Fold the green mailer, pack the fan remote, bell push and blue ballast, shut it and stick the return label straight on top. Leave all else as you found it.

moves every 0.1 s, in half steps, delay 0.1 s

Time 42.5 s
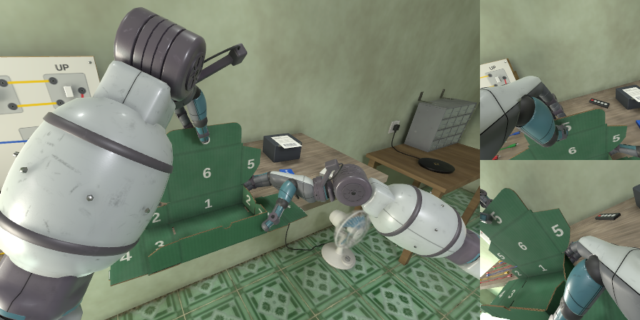C527 R511597374420545461456499590119t517485649i530634648m507633654e665620331 L478547374521590539551524417008t522458653i530430655m506430655e442589264

L500502502504498502500t500495500m500505500
L500504502508496504500t500495500
L500506502516492508500t501494498i500505498m500501499
L500510504524490511500t501488495i499509496m500503497
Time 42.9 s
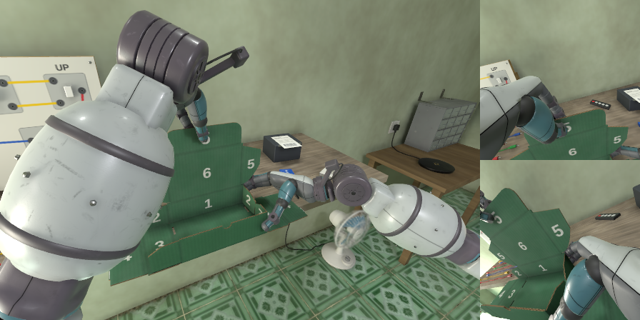C527 R511597374420545461456499590119t517485649i530634648m507634654e665620331 L478547374519589541552527419000t521455654i530434655m506434655e441590263

L498516510530488513500t502483493i499513494m500506496
L494522516532486515500t502484494
L487532528532484517500
R500502502 L483544537532486515500
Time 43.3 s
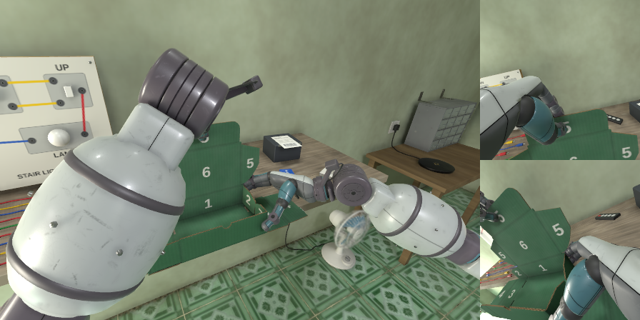C527 R511597374420545461456499590119t517485649i530634648m507634654e665620331 L477547376507581559555546430000t521453652i529434655m505433654e438597260

L478560549528488513500e494562484
L474574555524490511500e498562486
L474582557518490509500e504562490
L476582549512492506500e506560492
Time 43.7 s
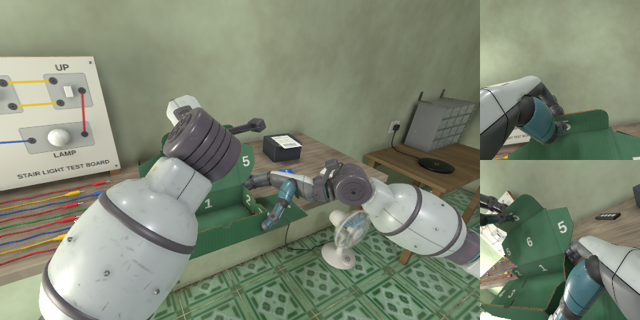C527 R511597374420545461456500590119t518485649i530634648m507633654e665619331 L473554385494567574555564446000t522450651i529434655m505430656e437607258

L485562534508496504500e506542494
L494536516i500511496
L504500494496500498500
L513472474490502494500
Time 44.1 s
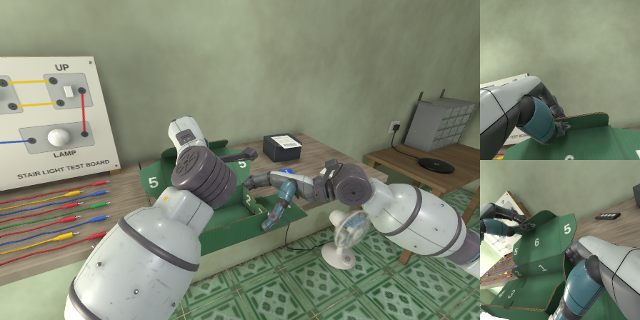C527 R511597374420545461456500590119t518485649i530634648m507633654e665619331 L470565392490562578554569452000t521451652i530435654m505429656e438616257

L519448459488504492500
Ri501494501 L521440453486506492500e492448506
L519450463486504494500t503485495e494450506
L513464472488504496500
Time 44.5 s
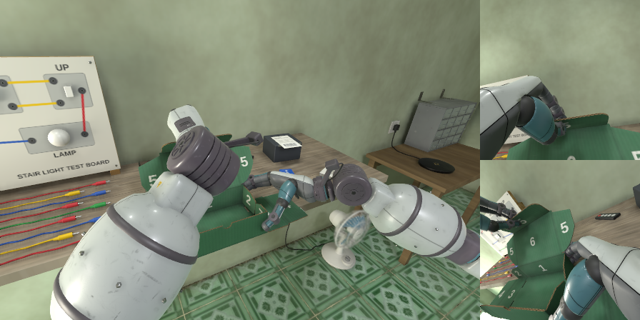C527 R511597374420545461456499590119t517485649i530633648m507633654e665620331 L473556385494568574555564446000t521452652i530436654m505430656e437609257

L506482486
hold
Lm501508497
hold
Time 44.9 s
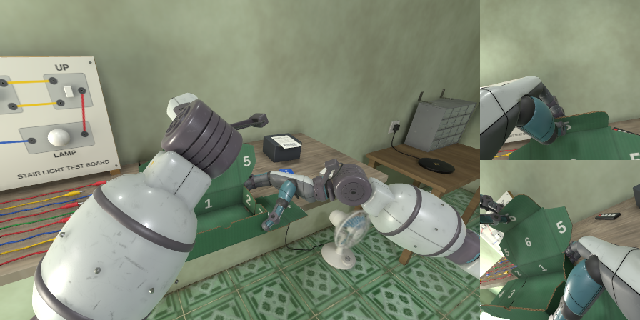C527 R511597374420545461456499590119t517485649i531633648m507633654e665620331 L475551381497571570555560441000t521452652i530436655m505431655e437604258

Lt502488496i499508497m501506497
Lt501496499i500503499m500502499
L500500500t500501500i500499500m500500499
Lm500499500
L500496498t500501500
L504484492t500501500i500499500m500499500
L509468482t500503500i500497500m500497500
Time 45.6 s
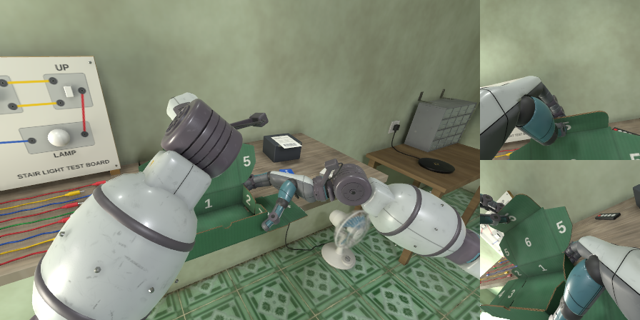C527 R511597374420545461456499590119t517485649i531633648m507633654e665620331 L475551381497571570555560441002t521454652i530434655m505429656e437604258

L513454474t500508500i500489500m500492499
L513450466500500498500t500511501i500487500m500491499
L507466454498504494500t500513501i500486500m500490499e488480490
L500494440494508488500t500512501i500488500m500490500e477500473
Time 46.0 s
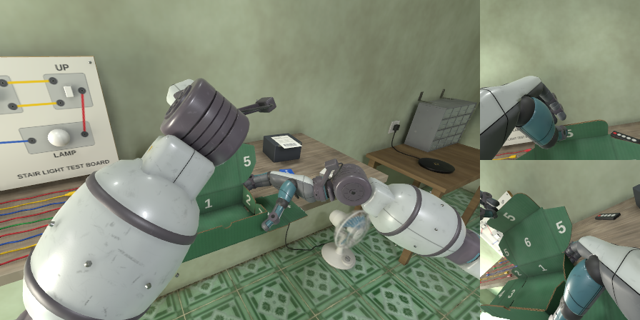C527 R511597374420545461456499590119t517485649i531633648m507633654e665620331 L477543376497571570555560442017t521461653i530425655m505422655e438599259

L490532428491512482500t500512500i500489500m501490500e465532457
L484558421489516478500t500512500i500489500m501489500e460556443
L478580423489516478500t500512500i500489500m500489500
L478586425489516476500t500512500i500489500m500489500
